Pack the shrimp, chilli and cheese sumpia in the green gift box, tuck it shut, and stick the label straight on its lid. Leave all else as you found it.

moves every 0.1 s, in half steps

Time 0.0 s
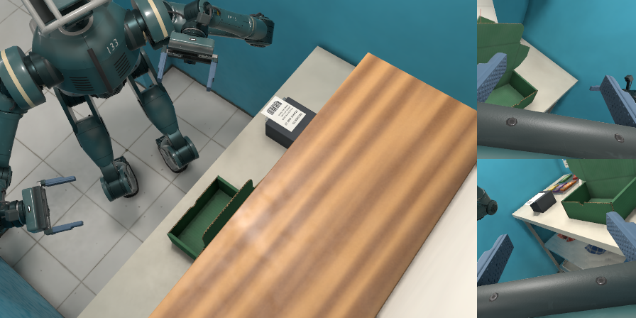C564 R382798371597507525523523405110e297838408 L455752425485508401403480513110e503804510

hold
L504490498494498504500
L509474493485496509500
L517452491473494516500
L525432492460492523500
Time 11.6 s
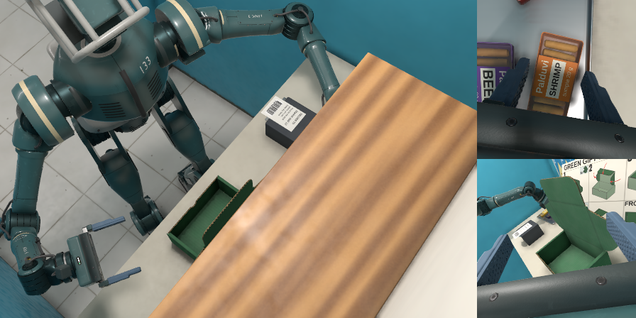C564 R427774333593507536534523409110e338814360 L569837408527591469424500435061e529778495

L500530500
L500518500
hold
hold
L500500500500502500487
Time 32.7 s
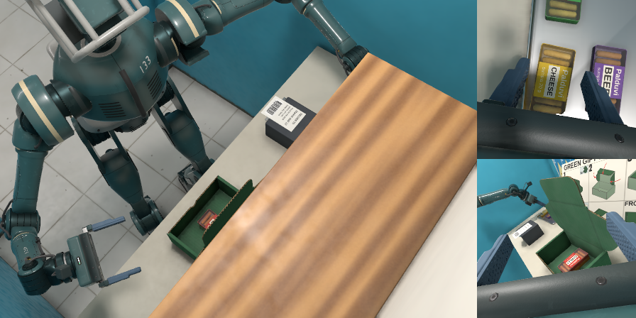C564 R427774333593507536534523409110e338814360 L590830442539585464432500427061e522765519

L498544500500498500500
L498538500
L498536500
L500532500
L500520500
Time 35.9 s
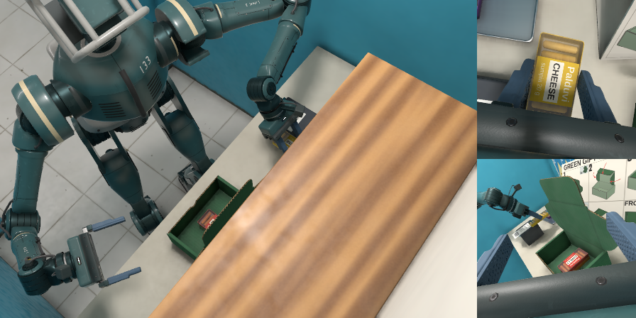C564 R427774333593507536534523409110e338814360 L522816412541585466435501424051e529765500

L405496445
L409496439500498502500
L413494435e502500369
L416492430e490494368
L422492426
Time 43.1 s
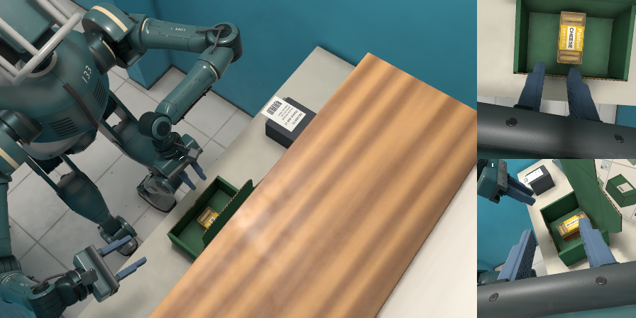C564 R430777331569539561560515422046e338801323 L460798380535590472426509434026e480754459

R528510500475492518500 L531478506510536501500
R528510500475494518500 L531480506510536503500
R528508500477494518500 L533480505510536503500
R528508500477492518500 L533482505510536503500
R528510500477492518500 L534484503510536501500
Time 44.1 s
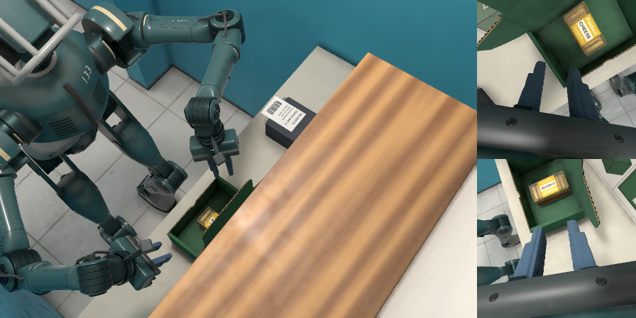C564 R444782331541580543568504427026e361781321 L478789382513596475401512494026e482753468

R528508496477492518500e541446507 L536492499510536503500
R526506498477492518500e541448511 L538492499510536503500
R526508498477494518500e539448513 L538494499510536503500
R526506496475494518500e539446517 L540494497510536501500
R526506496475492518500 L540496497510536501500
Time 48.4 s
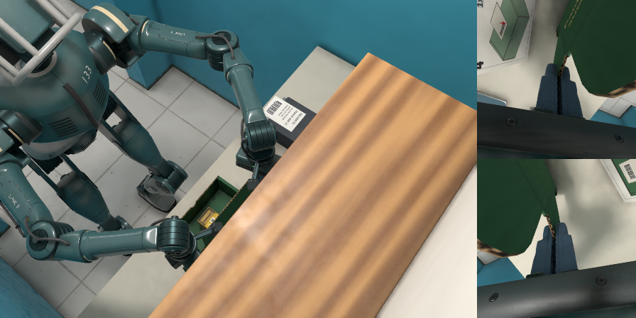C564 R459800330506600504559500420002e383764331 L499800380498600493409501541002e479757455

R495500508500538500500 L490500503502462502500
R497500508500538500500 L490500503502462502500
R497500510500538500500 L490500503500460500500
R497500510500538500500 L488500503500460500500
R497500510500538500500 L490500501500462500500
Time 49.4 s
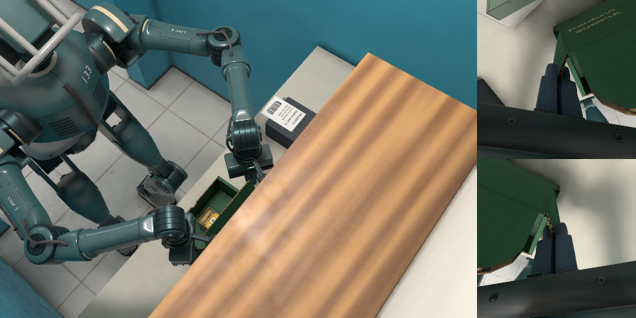C564 R458800335507600500495500400002e382766330 L494800380502600493404500473002e480757457

R501500510500540500500e500492500 L492500497500462502500
R503500508500538500500 L492500497500460500500
R501500510498538498500 L490500497498460500500
R499502510498538496500 L490500497498462498500
R497502512495538492500 L488502499494462496500e503492508
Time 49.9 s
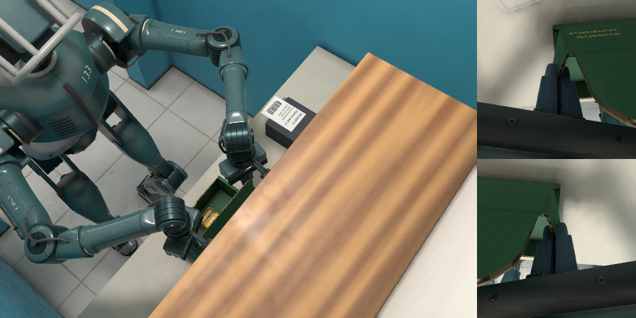C564 R458800338508600497462500407002e382765330 L491800379506600493418501443002e480756457

R495504512493536489500 L486504501491464493500
R491506515491534485500 L482506505487468489500
R489510515488530481500 L481508510485470485500
R485514515484524475500 L479512512480476481500
R481516516482518473500 L479514516478482478500
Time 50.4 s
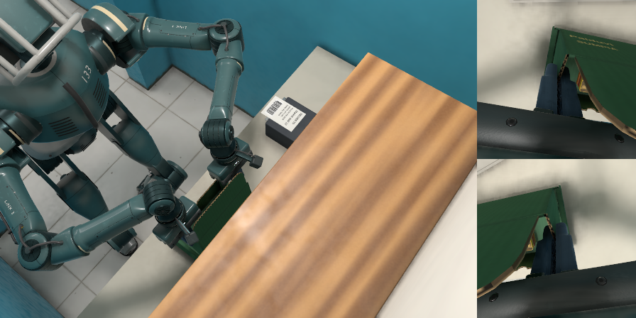C564 R456802343520597484439500421002e377769327 L486802380520597484436500423002e482756464

R477520514480510472500 L479518518476490474500
R477522512478504470500 L481522520476496472500
R477526512476502470500 L481524520478498472500
R479528510476502472500 L483526517478498472500
R481530510476502472500 L485528517478498472500
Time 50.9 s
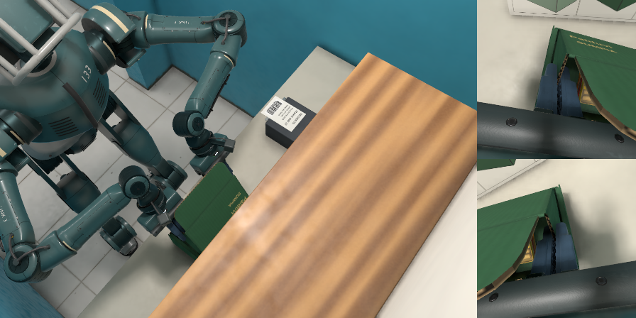C564 R451807347544583465436502423002e367775322 L481807384544582465439499421002e483760474

R483530507476502472500 L487528515478500472500
R483532507476502472500 L487530515478500472500
R484532505478502472500e488520501 L487530513478498472500e501532508
R488526503480502475500e486526499 L491526511480498477500
R490520501484502481500 L493520509485500483500
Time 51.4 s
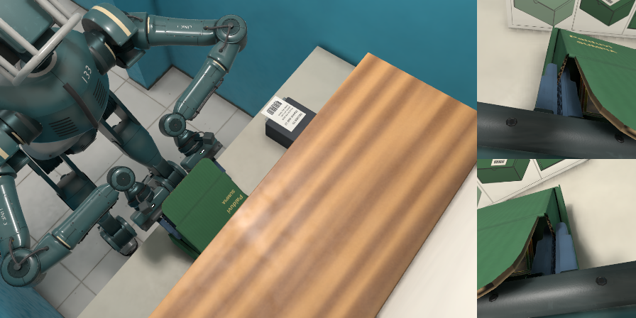C564 R447814350563560451437503422002e362782321 L477814387562560450439498421002e483767476

R494512498491502491500 L496512506491500491500
R496508496496502496522 L498506504498500496522
hold
hold
hold
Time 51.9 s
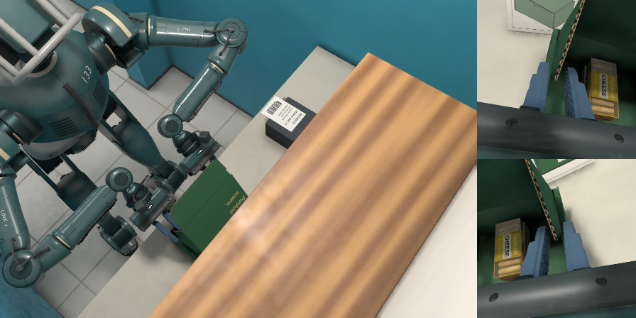C564 R446816350565556448437503423022e361784321 L477816388565556448439498421023e483769476

L500500500
hold
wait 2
R485484513e504488498 L483486515
R468470527500500500516e508468493 L470472530498500502526
R458460531500496502500e504464494 L473468534497496508500
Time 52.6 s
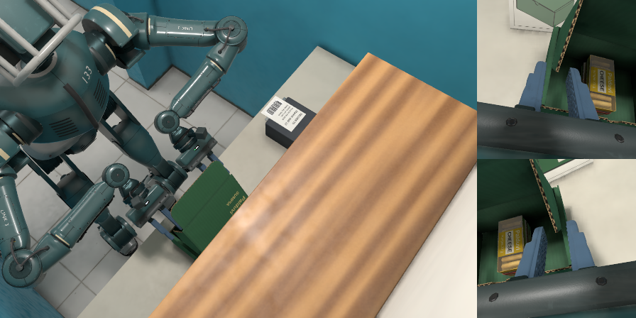C564 R443813353565556448437503423029e362781321 L474813391564556448439497421029e483769478

R460462529500490506500e493468491 L484478531493494517500
R464460525501480510500 L494488523490492525500
R466460527499472514500 L499494518488490531500
R468458525499466514500 L501496516487488533500
R468458525501466516500 L503498516487488533500
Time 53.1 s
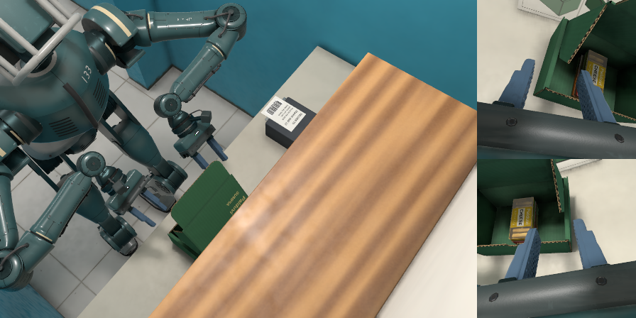C564 R434802360569562462453498412040e356772317 L472809397555565447448477418050e483767488

R472458522501466516500 L505498516487488533500
R477456520499466516500 L509498515487488535500
R485456515499466516500 L509498513487488535500
R491454513499466516540 L509496513487488535500e487492543
R501456508501466516540 L509496509487488533500
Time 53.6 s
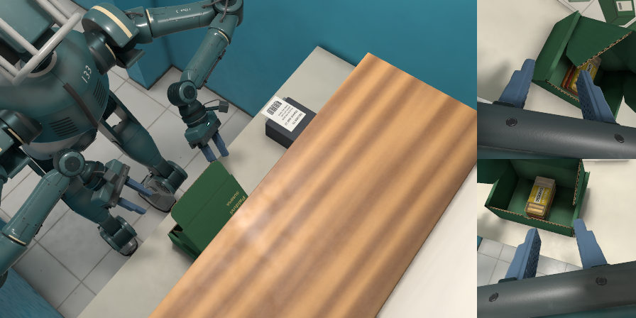C564 R428790365568572483483492402042e347763315 L473809401539574445469454417050e481767501

R506458506501466516540 L511496507487488533500
R514460503501466516539 L508500503487488535500
R520460500499466514500 L510498499487488533540
R526458498499466514500 L510496497487488533540
R530456498499464514500 L508496495487488535540
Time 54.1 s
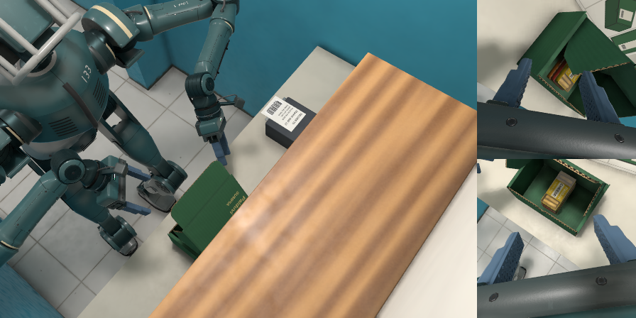C564 R432780365559580503515493401087e347757315 L476808401522576439495439421062e478767508

R532456497499464516500e533476509 L508498493485488535532
R534458495499466516500e539474513 L507498489485488533500
R536462493499466514500 L507496489487488533500
R536468493499466514500 L505494488487488533500
R536476495499466514500 L505496486487488533500e498500504
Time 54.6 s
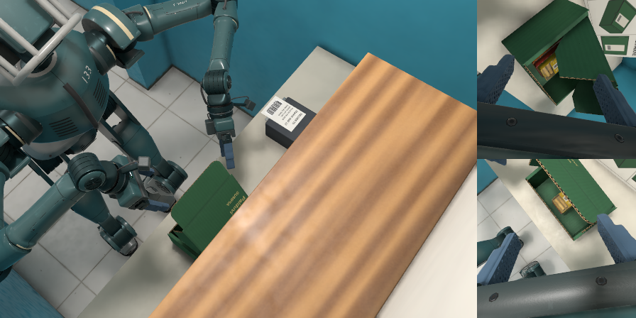C564 R441769364544588519546497411090e358751318 L477807399505573432524433430094e477769511

R542482497499466516500 L507498485487488533500
R558490495499466516500 L509496483487488535500
R574500494499468514500 L509496481487488535500
R586518497499470512500 L506496479487488533500
R588534497499474512500 L507496481486488531500
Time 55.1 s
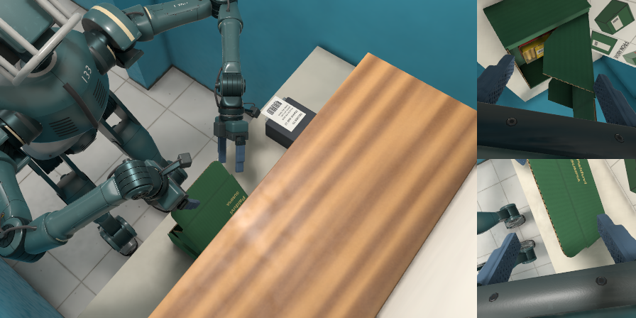C564 R458768363524592530570505429090e378748329 L479806394492564424552438442094e477771511

R574538498499478510500 L507496483488492525500
R554530500498484506500 L505498488491494519500
R530518498
L500498498
R502502498 L500498500500500500500
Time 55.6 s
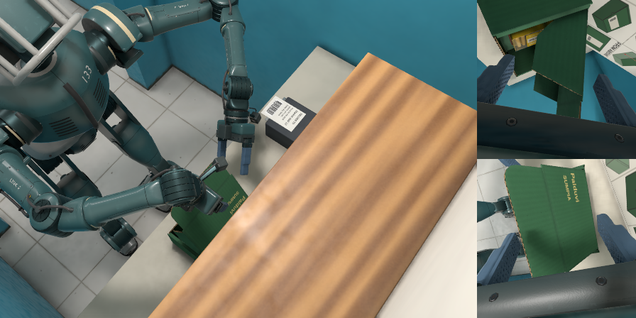C564 R470774362514594532578509438090e391748341 L480805391487558420564443449094e477773510

hold
hold
hold
R504508498 L497508482502500502492
R508516495500500502500 L493514464504500506500
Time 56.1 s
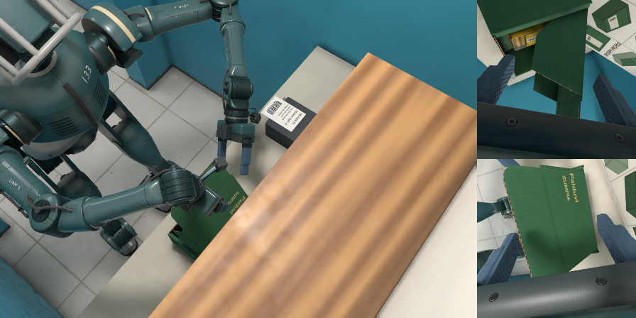C564 R470774362515594532578509438090e391748341 L480805390487558420564443448088e477773509

R511524493 L495518458
R513526491502500502500 L495518464
R513526491502500502500 L496520470
R513526491502500502500 L496520474500500502482
R511522493502500502500 L499514484
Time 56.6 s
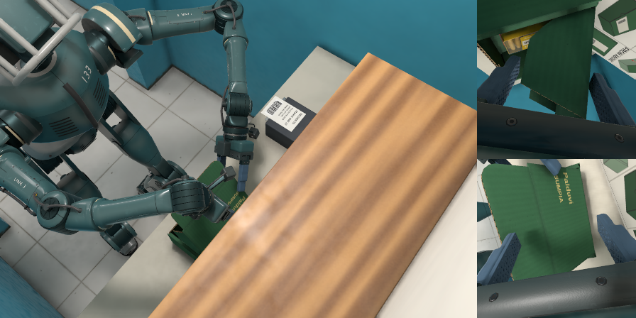C564 R473781360513593534578512438090e394751344 L479810381485559421565446447077e480776499

R510518495
hold
hold
hold
R489506507
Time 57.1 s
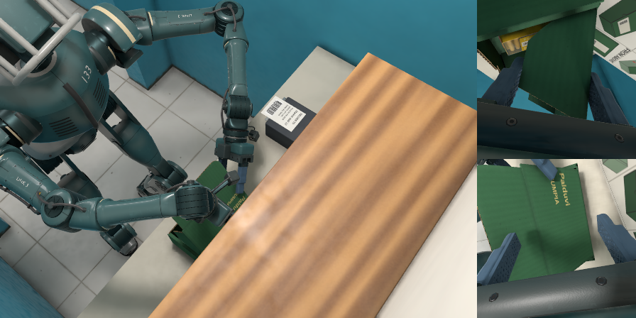C564 R474783360512593534578512438090e395751345 L479811380485559421566446447070e480776499

R479514516
R473520518
R477522518
R479526518
R481532516500498502500
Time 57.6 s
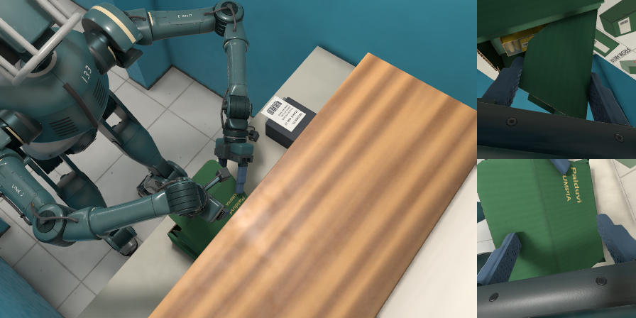C564 R469788364513593534577512438090e389756338 L478811380485559421565445447070e480776499

R483536513 L500498500502498500500
R485538511
R489540509
R494540504 L502498500
R500542500
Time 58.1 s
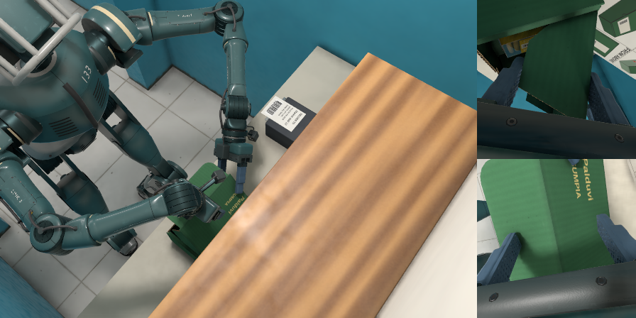C564 R466796366512593535578513438090e387761334 L478811380486559421565445447070e480776499

R508542493
R513542489
R517538485
R521534482
R521528482498500500489
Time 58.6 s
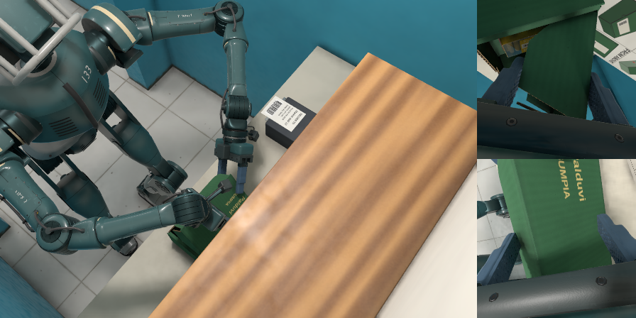C564 R469805364511593535578514439091e389765336 L479811380486560421565445447070e480776499

R511518491 L500498500500500502500
R500508500498500498483
R494502504
R492500505498502498490
R494500504
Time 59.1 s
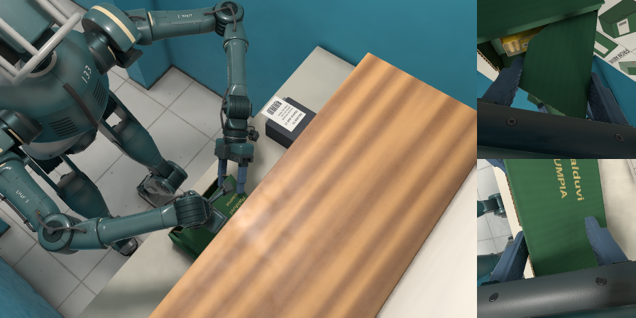C564 R469806364511593534578513439061e389766336 L479811380486560421566446447070e480776499

R496502502
R498502500
hold
hold
hold
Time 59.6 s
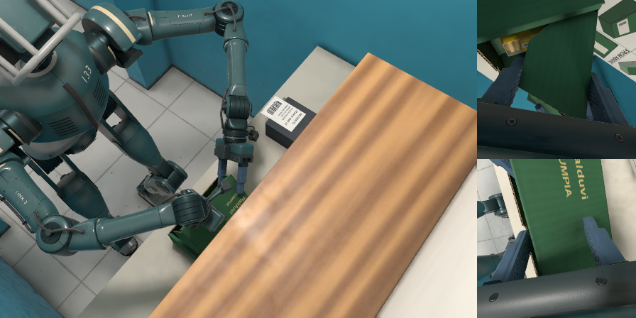C564 R468806365512593534578513438062e388766335 L479811380486560421566446448070e480776499

R498502502500498498495 L498500500500500500522
R494500504
hold
R498500500498500500497 L500498504
R500500500 L503488516
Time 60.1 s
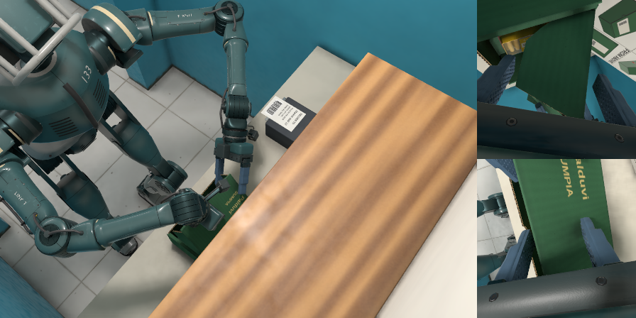C564 R467806365512593534578512439055e387766335 L478811381486560421566446448092e480776499

R500500500500500500500 L506478530
L507472540
L507478534
L503488516
hold
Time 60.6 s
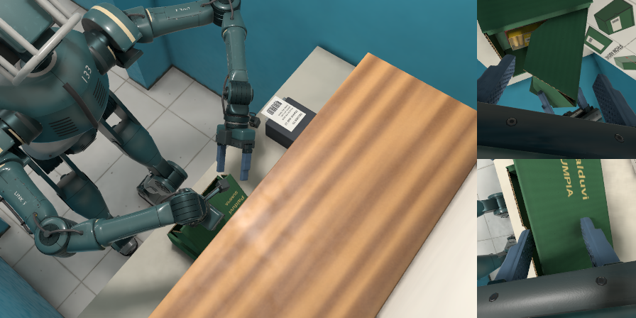C564 R467806365512593534578512439055e387766335 L480806388486560421566446448092e479773506

hold
L500500500
R500502500498500498500 L502496506500500500468
R496506502493500492500 L510486527
R494512506491500487500 L515478543
R491518509487500483500 L520480547
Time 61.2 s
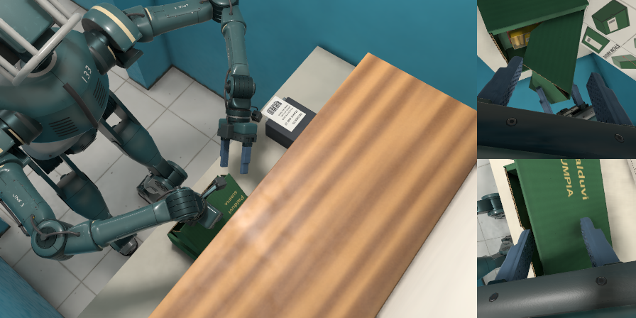C564 R466807366517594530579505438055e385766332 L482803393486560421566446448071e477772510

R489522509484500479500 L517488535
R489524507482500479500 L510496519
R491524507484500479500
R492520505487500483500
R494516504491500489500
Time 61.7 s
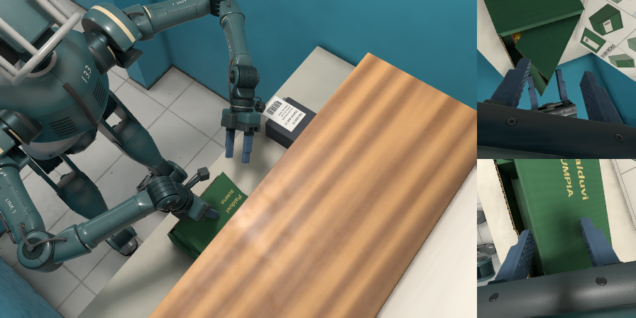C564 R464812368535592517577482439055e377768327 L484801397486560421566446448060e475771514

hold
R500506500
L502500500
hold
R500506500498498498500 L508502501498498500466
R496512500494498494500 L527504508496492496500
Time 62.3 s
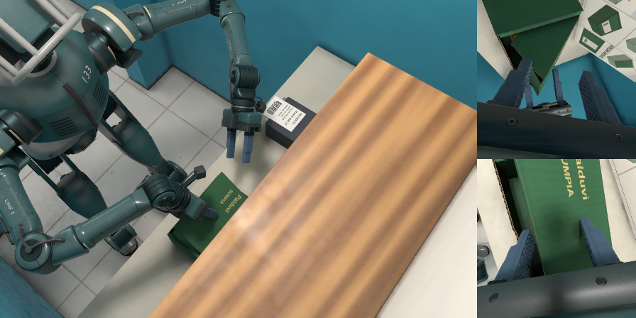C564 R463813368538591514577477440055e376769326 L485802397487559420566445449052e475771514

R492518503489498489500 L548506518495484490500
R490524505487498483500 L568506525493478487500
R492526503486498481500 L579508530491474483500
R494524502487500485500 L583508538488472481500
R494520502491500493513 L584508546488472479500
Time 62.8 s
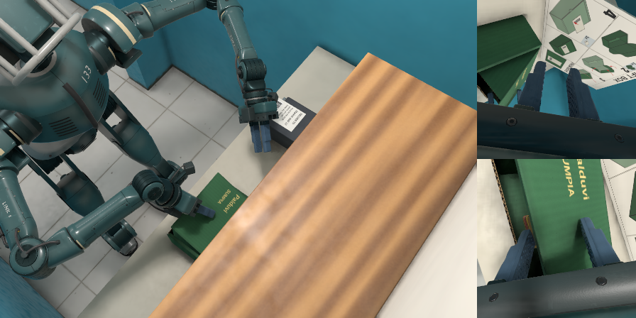C564 R462817370551586504573459444055e372771324 L504803405513552415566432468026e472771521

R490512505505500508500 L580506554488474479500
R487506507516500521524 L575506560490476477500
R489500509518500525500 L569506567490478473500
R489500511516500519500 L555504562490484475500
R492502507509500511500 L531502538495490484500
